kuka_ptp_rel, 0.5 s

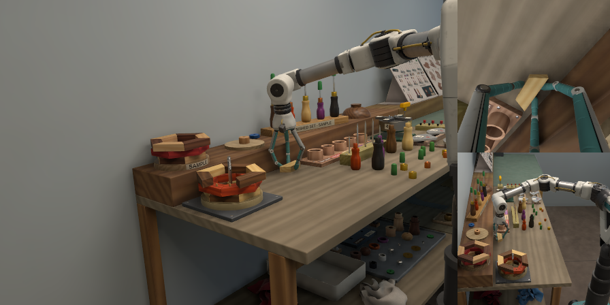R joints 91 46 -107 57 -91 75 -164, 660 -412 18, 3 -16 -99, 100 -5 4, 36, tips 0 -30 199, 17 13 198, -17 13 199. Torso joints 380. Base. Camera -88 832 403, 62 -75 -22, -78 -62 -7

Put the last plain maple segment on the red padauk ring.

PTP_REL {A1 3.35, A2 0.03, A3 -0.33, A4 4.41, A5 0.71, A6 5.40, A7 18.22}
GRIP(20.1)
SET_index({index_x -4.1, index_y 0.3, index_z -1.0})
SET_middle({middle_x 1.4, middle_y 0.4, middle_z -0.1})
